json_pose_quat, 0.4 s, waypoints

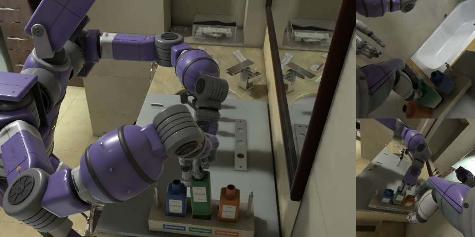R 520 -275 346, 0 0 -100, 34 94 0, 50, tips 15 14 124, 23 79 125, 7 79 126, -10 40 66. L 518 -146 221, 11 -9 -99, 23 97 -7, 16, tips 15 -28 125, 23 -57 126, 6 -59 125, -10 -43 56. Base. Camera 570 -843 921, -12 79 -60, 99 15 0
{"right": {"position": [0.520, -0.275, 0.346], "rotation": [0.002, 0.172, 0.985, -0.001], "gripper": 0.050, "thumb": [0.015, 0.014, 0.124], "index": [0.023, 0.079, 0.125], "middle": [0.007, 0.079, 0.126], "ring": [-0.010, 0.040, 0.066]}, "left": {"position": [0.518, -0.146, 0.221], "rotation": [0.060, 0.114, 0.991, -0.040], "gripper": 0.016, "thumb": [0.015, -0.028, 0.125], "index": [0.023, -0.057, 0.126], "middle": [0.006, -0.059, 0.125], "ring": [-0.010, -0.043, 0.056]}, "base": [0.000, 0.000, 0.000]}

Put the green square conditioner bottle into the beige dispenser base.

{"right": {"ring": [-0.010, 0.041, 0.065]}, "left": {"position": [0.518, -0.147, 0.211], "rotation": [0.064, 0.113, 0.991, -0.044], "gripper": 0.001, "thumb": [0.018, -0.045, 0.119], "index": [0.021, -0.044, 0.120], "middle": [0.006, -0.054, 0.123], "ring": [-0.010, -0.042, 0.056]}}
